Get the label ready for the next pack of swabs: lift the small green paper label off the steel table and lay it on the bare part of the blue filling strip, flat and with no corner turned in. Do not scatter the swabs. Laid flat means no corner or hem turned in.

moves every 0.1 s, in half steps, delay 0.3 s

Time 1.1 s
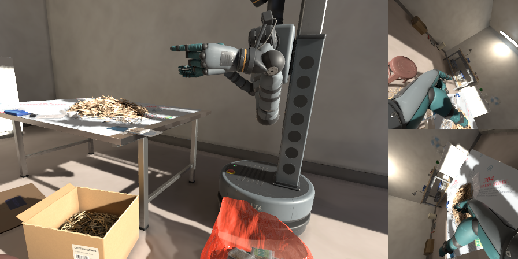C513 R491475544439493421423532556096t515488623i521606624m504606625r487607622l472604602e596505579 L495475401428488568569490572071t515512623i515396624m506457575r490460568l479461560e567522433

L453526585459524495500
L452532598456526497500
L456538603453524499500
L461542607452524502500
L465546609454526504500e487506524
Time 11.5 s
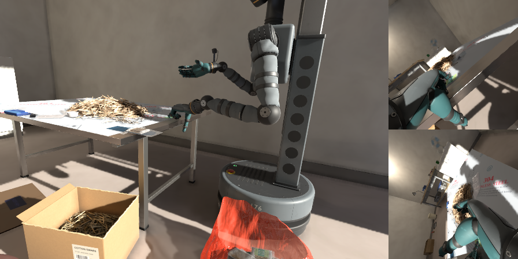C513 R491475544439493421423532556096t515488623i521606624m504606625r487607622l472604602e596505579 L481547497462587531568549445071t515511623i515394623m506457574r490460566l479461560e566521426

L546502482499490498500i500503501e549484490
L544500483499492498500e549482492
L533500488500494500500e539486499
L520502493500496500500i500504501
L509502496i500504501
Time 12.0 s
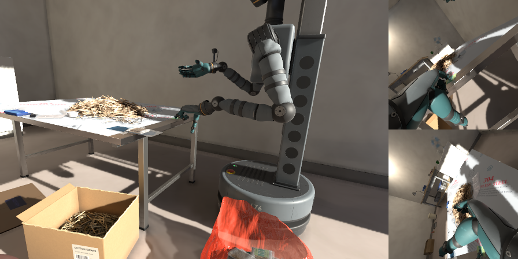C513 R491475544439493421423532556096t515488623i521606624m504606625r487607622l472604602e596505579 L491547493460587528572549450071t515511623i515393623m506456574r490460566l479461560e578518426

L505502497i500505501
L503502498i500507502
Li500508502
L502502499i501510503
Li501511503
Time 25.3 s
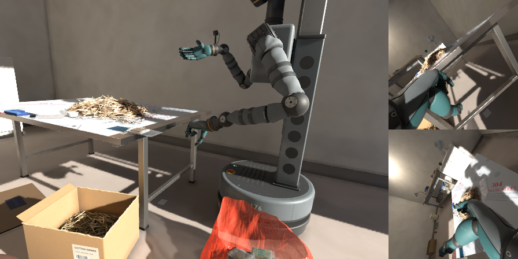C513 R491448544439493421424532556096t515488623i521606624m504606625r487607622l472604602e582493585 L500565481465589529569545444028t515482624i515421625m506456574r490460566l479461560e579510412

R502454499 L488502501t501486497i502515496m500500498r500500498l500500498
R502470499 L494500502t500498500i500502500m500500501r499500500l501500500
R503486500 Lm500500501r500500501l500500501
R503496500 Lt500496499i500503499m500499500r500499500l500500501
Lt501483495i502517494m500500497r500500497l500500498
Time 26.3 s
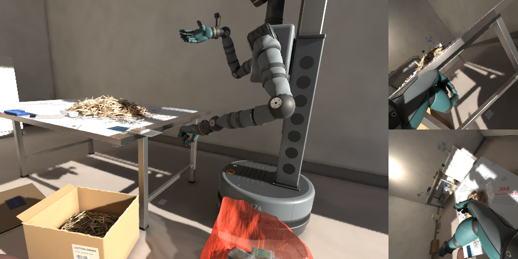C513 R491428544439493421423532556096t515488623i521606624m504606625r487607622l472604602e571479588 L493568482467590529568544441000t516463622i516443623m506457574r490460565l479461559e569512410

L500500500
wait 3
Lt504498500i500496501m500500501
Lt527487497i499478501m499498517r500501507l500500501
Lt546469485i501448492m497473545r499493532l500501513
Lt544452469i508437479m496422543r494453553l493478540
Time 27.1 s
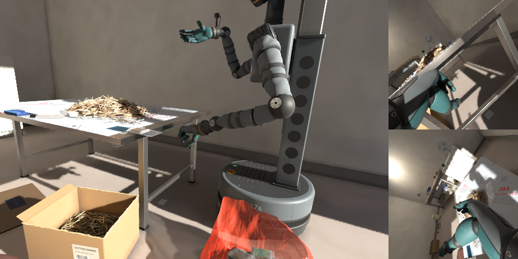C513 R491428544439493421423532556096t515488623i521606624m504606625r487607622l472604602e571479588 L493568482467590529568544441010t516470624i515435625m506456574r490460566l478461559e569512410

Lt519445458i511448472m498402512r494408531l483435536
Lt496455463i509476483m501422480r494411499l479423511
Lt491476479i505491492m502465478l488445487
Lt494494496i500501502m501491491l498483491
Lt499508507i494520517m500515508r500505504l500496497
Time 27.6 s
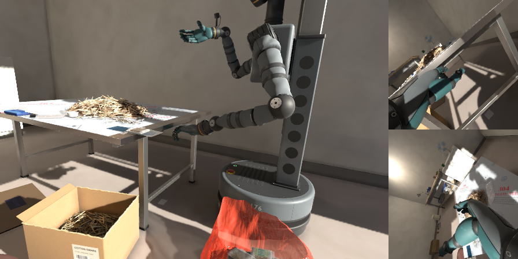C513 R491428544439493421423532556096t515488623i521606624m504606625r487607622l472604602e571479588 L493568482467590529568544441033t569413587i524363604m502367619r485390620l466418605e569512410

Lt494521513i490553527m500562515r502544517l502520511
L498496501498502501500t483534512i493578520m502594485r505587497l510556509
L502500499t470541502i498564507m502576458r506583459l517573479
L502500499500500500500t471535494i500532497m505535453r505546447l513552461
Lt481522493i500510498m501508480l510518465
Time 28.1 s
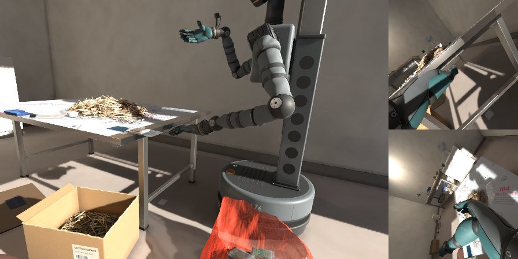C513 R491428544439493421423532556096t515488623i521606624m504606625r487607622l472604602e571479588 L492568482467590529568544441000t556413586i517399625m503399625r484393619l461397600e569512410

Lt490511495i500506498m500502493
Lm500500497r500500497l501500494
L502502499t498502499l500500496
R502506499e496510498 L502508499t499501499i500502499e500508500
R502516499e496520498 L501514502i500501500e500518500
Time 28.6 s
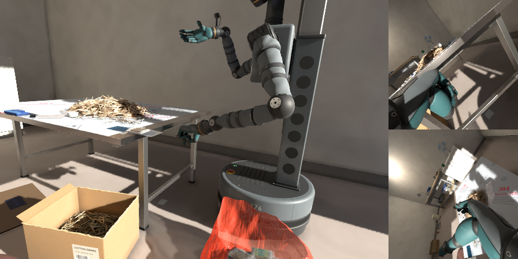C513 R491428544439493421423532556096t515488623i521606624m504606625r487607622l472604602e571479588 L492568482467590529568544441000t522455581i517451625m506456576r490460567l478462562e569512410

R503524500e499526498 L500522500e499526498
R503530500e499532498 L500530500e497532500
R502538499e500540500 L502538499e498538501
R502544499e502544499 L502544499e498542501
R502550499e504550499 L500552500e498544504
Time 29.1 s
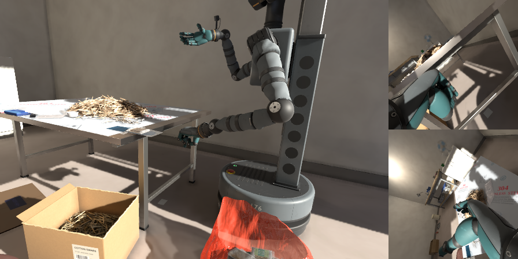C513 R491433544439493421423532556096t515488623i521606624m504606625r487607622l472604602e571485588 L493574482467590529568544441000t521456580i517452625m506456575r490460566l478462560e568517410

R503548500e504548499 L500548500e498544504
R503540500e500542500 L502542499e498542501
R502536499e498540501 L502538499e499540498
R502538499e500540500 L501540502e500542500
R502540499e500542500 L501540502e498542501
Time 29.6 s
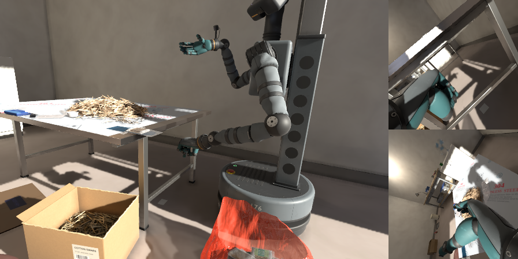C513 R491445544439493421423532556096t515488623i521606624m504606625r487607622l472604602e571495588 L492585482467590529568544441000t521456580i517452624m506456575r490460566l478462560e568526411

R502542499e500542500 L500540500e498542501
R502540499e500542500 L502540499e500542500
R503540500e500542500 L502540499e500542500
R503538500e499542498 L500540500e499542498
R502542499e500542500 L500542500e498542501
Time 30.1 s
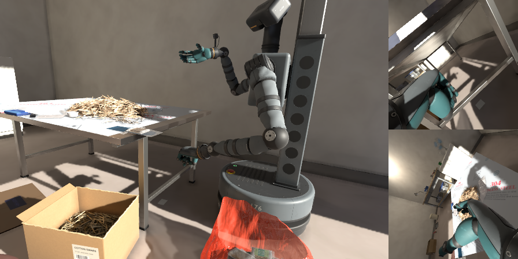C513 R491456543439493421423532556096t515488623i521606624m504606625r487607622l472604602e571506588 L493597482467590529568544441000t521456580i517452624m506456575r490460566l478462560e568538411

R502540499e500542500 L500540500e498540501
R500538500e500540500 L500538500e500540500
R502540499e500542500 L500540500e500540500
R502540499e500542500 L500540500e500540500
R503538500e500540500 L500536500e499540498
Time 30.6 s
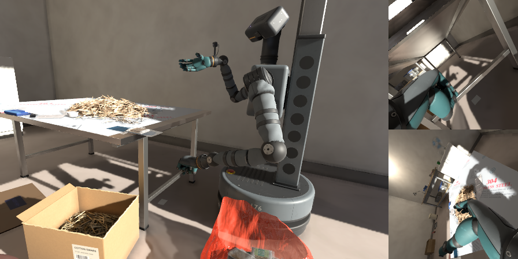C513 R491469544439493421423532556096t515488623i521606624m504606625r487607622l472604602e571520588 L493609482467590529568544441000t521456580i517452624m506456575r490460566l478462560e568551411

R500538500e500540500 L502538499e499540498
R500540500e500542500 L502542499e500540500
R502538499e499540498 L500540500e500540500
R502538499e500540500 L500536500e500540500
R502540499e500542500 L500538500e500540500
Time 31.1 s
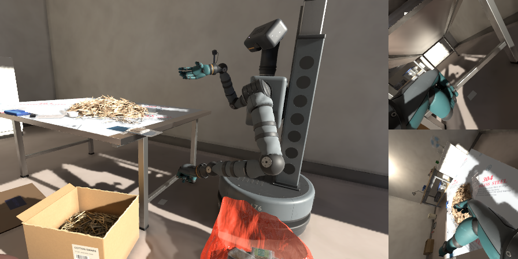C513 R491480544439493421423532556096t515488623i521606624m504606625r487607622l472604602e571531588 L493620481467590529568544441000t521456580i517452624m506456575r490460566l478462560e568562410

R503538500e500540500 L500540500e500540500
R503538500e500540500 L500538500e500540500
R500540500e500540500 L500540500e500540500
R500540500e500540500 L502540499e500540500
R502538499e500540500 L501538502e500540500
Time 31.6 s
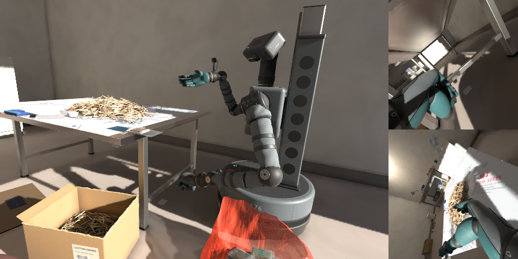C513 R492491543439493421423532556096t515488623i521606624m504606625r487607622l472604602e571542588 L493631482467590529568544441000t521456580i517452624m506456575r490460566l478462560e568573411

R502536499e497538500 L500536500e499540498
R502530499e494534499 L500530500e500538497
R502522499e494526499 L500522500e502532496
R502514499e497516500 L500514500e500520497
R500506500
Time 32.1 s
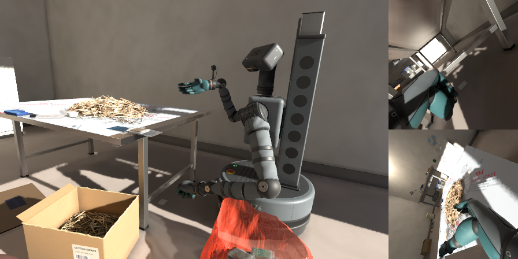C513 R491500543439493421423532556096t515488623i521606624m504606625r487607622l472604602e571551588 L493641482467590529568544441000t521456580i517452624m506456575r490460566l478462560e568582410

hold
hold
L500502500
hold
hold
hold
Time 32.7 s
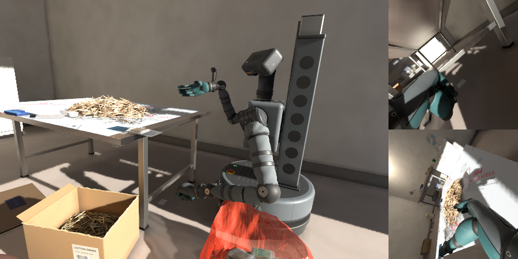C513 R491502543439493421423532556096t515488623i521606624m504606625r487607622l472604602e570554588 L493643482467590529568544441000t521456580i517452624m506456575r490460566l478462560e568587410

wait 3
Le493496493
hold
Le485494489
hold
Le483494487
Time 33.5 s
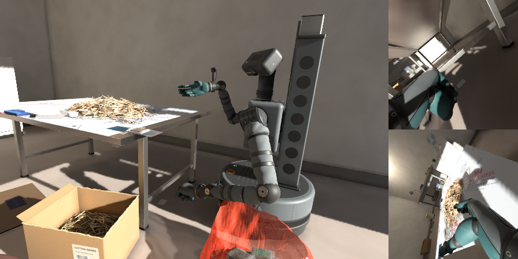C513 R491503543439493421423532556096t515488623i521606624m504606625r487607622l472604602e570554588 L492643481467590529568544441000t521456580i517452624m506456575r490460566l478462560e567586409

Le481492487
Le481492487
Le482492488
Le479490488
Le476488487
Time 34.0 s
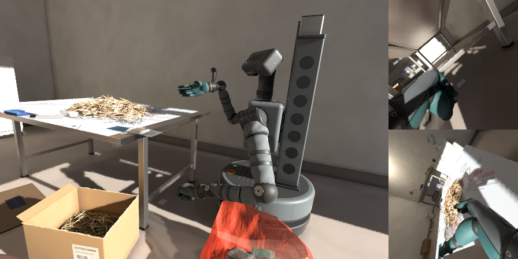C513 R491503543439493421423532556096t515488623i521606624m504606625r487607622l472604602e570554588 L493643481467590529568544441000t521456580i517452624m506456575r490460566l478462560e564585406

Le473488487
Le468486486
Le462484485
Le456480487
L501500502e452478488
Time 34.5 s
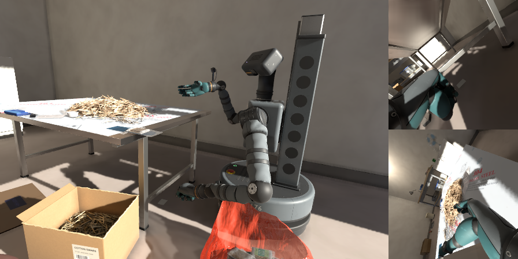C513 R491503543439493421423532556096t515488623i521606624m504606625r487607622l472604602e570554588 L493643482467590529568544441000t521456580i517452624m506456575r490460566l478462560e558582403

L498504501501498502500e460488496
L490516507503496505500e495514513
L483526514507492510500e524540534
L476536522509488513500e532552551
L474540526512486516500e513548560
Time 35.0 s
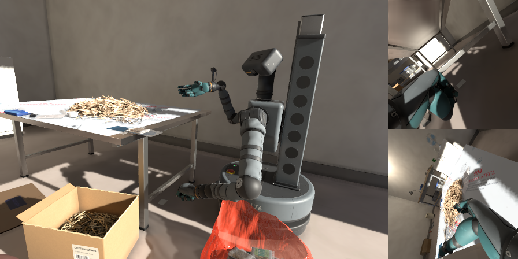C513 R491503543439493421423532556096t515488623i521606624m504606625r487607622l472604602e570554588 L492643482466590529568545441000t521456580i517452624m506456575r490460566l478462560e547578400

L470538531512484521500e492542565
L467532533512484521500e483538569
L466526534514484520500
L464520533514484520500
L463514531511486519500
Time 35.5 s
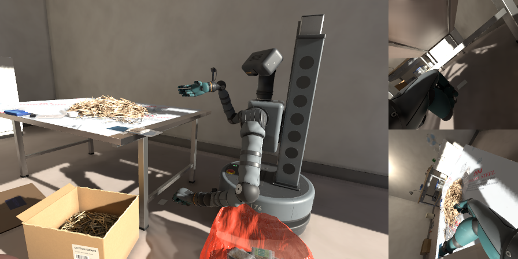C513 R491503543439493421423532556096t515488623i521606624m504606625r487607622l472604602e570554588 L484654489449580532566560455000t521456580i517452624m506456575r490460566l478462560e549591418

L464510528508490514500
L466506524505494507500
L471502518
L481500511
L489502505
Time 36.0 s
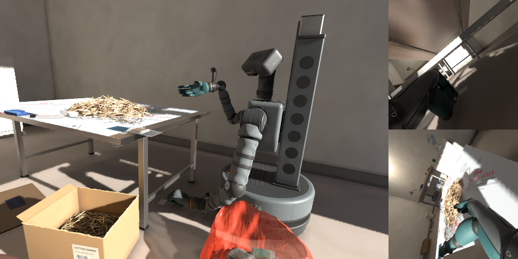C513 R491503544439493421423532556096t515488623i521606624m504606625r487607622l472604602e570554588 L474657498434567533560574470000t521456580i517452624m506456575r490460566l478462560e543596436

L494500502
L497500502
hold
hold
hold
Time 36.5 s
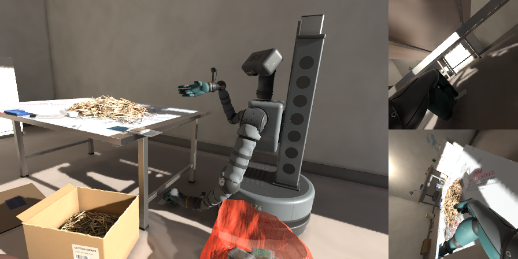C513 R491503544439493421423532556096t515488623i521606624m504606625r487607622l472604602e570554588 L470658500433567533560574471000t521456580i517452624m506456575r490460566l478462560e541596439

hold
L494500502
L489504505
L490506507
L493508505
L498506501
L507504495
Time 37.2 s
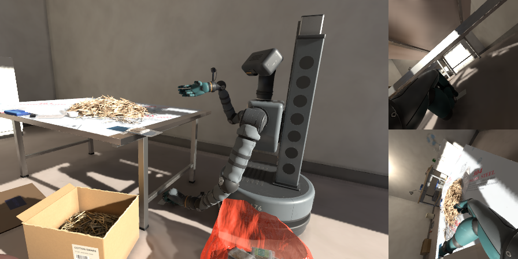C513 R491503544439493421423532556096t515488623i521606624m504606625r487607622l472604602e570554588 L468659501433567533560574470000t521456580i517452624m506456575r490460566l478462560e540596442

L517500490499500498500
L524498485498500497500
L527498483498500494500
L530498483497500492500
L528500485497500492500
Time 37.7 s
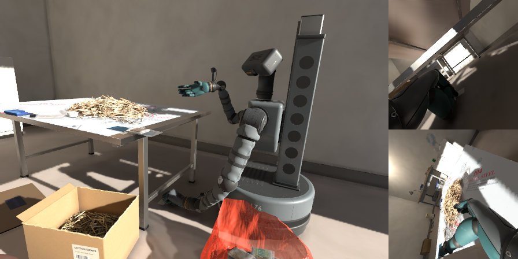C513 R491503544439493421423532556096t515488623i521606624m504606625r487607622l472604602e570554588 L470660500434568533561574470000t521456580i517452624m506456575r490460566l478462560e541596440

L524498485497500492500
L516498491497500495500
L508498494498500497500
L503500498
hold
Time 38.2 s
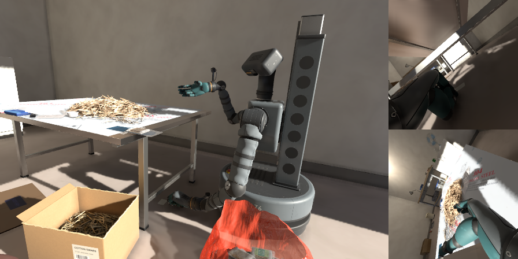C513 R491503543439493421423532556096t515488623i521606624m504606625r487607622l472604602e570554588 L477660496439573530566568468000t521456580i517452624m506456575r490460566l478462560e547596431

hold
L501498502
hold
hold
hold
